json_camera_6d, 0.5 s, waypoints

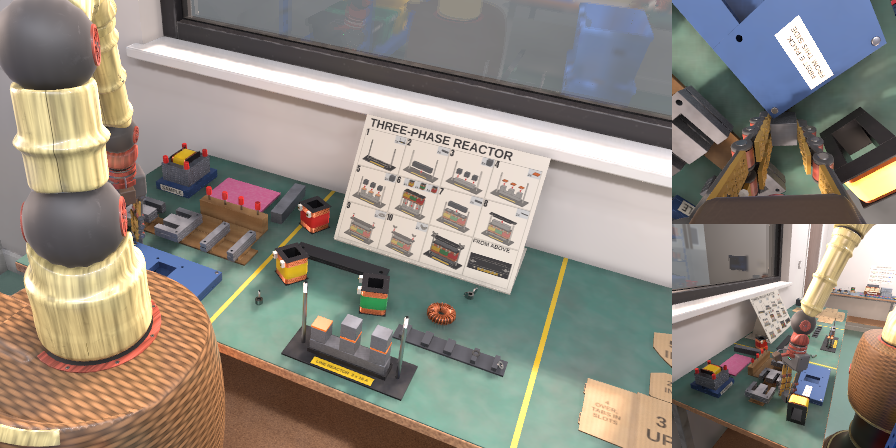R -467 27 1436, -13 75 65, -86 25 -45, 29. Base. Camera 878, 6 -83 -56
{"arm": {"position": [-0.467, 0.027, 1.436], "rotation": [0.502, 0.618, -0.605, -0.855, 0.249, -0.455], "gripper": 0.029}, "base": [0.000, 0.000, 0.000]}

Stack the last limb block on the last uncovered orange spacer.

{"arm": {"position": [-0.452, -0.002, 1.402], "rotation": [0.526, 0.609, -0.593, -0.840, 0.265, -0.473], "gripper": 0.000}, "base": [0.000, 0.000, 0.000]}
